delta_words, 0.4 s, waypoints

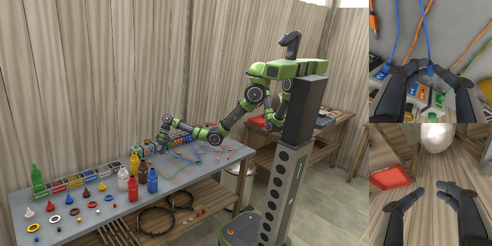R 705 631 2052, -18 90 40, -89 3 -46, 23, tips 0 -21 146, 12 19 147, -12 19 147. L -117 820 1454, -5 99 11, -37 8 -93, 7, tips 0 12 144, 12 -12 146, -12 -12 146. Base. Camera 902, 2 38 93, 100 -5 0

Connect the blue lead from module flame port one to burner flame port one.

R right 0 open 1t500500500i500501500m500500500 L left 38 down 1 away 31 tipaway 3 cw 30 tipright 1 close 7t500484493i500514494m500515494 B500500500
